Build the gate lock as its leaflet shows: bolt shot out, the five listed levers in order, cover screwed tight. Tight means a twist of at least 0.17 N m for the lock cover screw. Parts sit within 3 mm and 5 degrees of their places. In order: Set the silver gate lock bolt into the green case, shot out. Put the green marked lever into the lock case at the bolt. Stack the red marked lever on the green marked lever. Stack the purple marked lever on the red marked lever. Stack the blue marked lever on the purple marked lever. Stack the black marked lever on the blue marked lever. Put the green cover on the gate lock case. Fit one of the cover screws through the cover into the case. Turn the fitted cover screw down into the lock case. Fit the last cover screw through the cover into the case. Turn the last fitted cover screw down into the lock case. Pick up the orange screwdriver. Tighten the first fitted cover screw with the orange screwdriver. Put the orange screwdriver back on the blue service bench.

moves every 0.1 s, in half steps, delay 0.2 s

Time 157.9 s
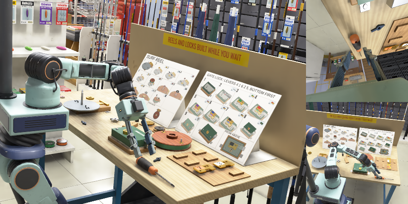C516 R508639591538578449580500560048e466598713

R501516509
R501522509
R501524504
R499528502e497498501
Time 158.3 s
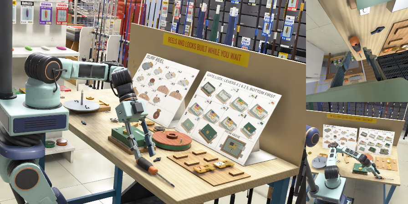C516 R508642593538577449580500560048e464600714

R502528501e498484506
R500526500e499488502
R500520500
R499510502
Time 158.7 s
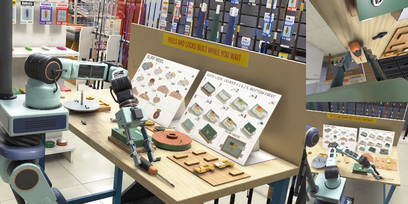C516 R508647593538577449580500560048e464599715

hold
R500500500
hold
R500500500500500500460
R500500500500500500460
